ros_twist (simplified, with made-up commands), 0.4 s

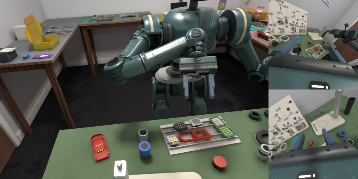R 487 -140 254, 83 -20 -51, -30 -95 -12, 60. L 366 249 292, 67 -72 -19, -67 -69 25, 110. Base. Camera 871 -359 567, -82 5 -58, 10 99 -5

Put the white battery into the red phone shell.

right_twist: {linear: {x: -0.068, y: -0.052, z: -0.103}, angular: {x: 0.16, y: 0.15, z: -0.67}}
right_gripper: {position: 0.060}
left_twist: {linear: {x: 0.000, y: 0.000, z: 0.000}, angular: {x: 0.00, y: 0.00, z: 0.00}}
left_gripper: {position: 0.110}
cmd_vel: {linear: {x: 0.000, y: 0.000}, angular: {z: 0.000}}
